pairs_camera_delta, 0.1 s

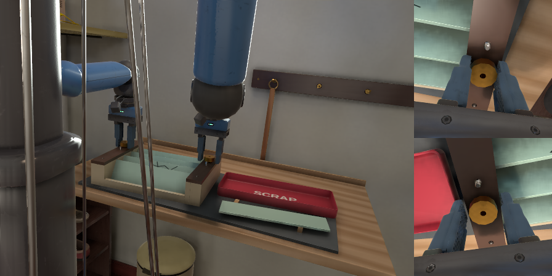R 7 59 933, -9 96 26, -96 -15 23, 44. L -264 17 997, -9 96 26, -96 -15 23, 31. Base. Camera 390, 9 -96 -26

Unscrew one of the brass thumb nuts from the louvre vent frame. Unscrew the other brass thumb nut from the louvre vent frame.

R: position x=+0 y=+0 z=+0 grip=+7 | L: position x=+0 y=+0 z=+0 grip=+21 | base forward=+0 left=+0 turn_left=+0.0
